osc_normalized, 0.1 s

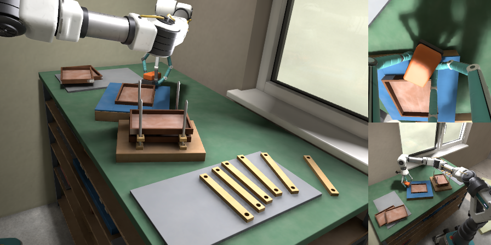R 501 -583 859, -10 11 -99, -68 -73 -1, 35, tips 0 -43 199, 5 14 194, -4 14 194. Base. Camera -731 -481 1290, 88 -17 -44, -15 -98 8

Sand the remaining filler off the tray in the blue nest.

[-0.034, -0.012, 0.003, 0.000, 0.000, 0.000, 0.77, 0.000, 0.000, 0.000, 0.000, 0.000, 0.000, 0.000, 0.000, 0.000, 0.000, 0.000, 0.000]
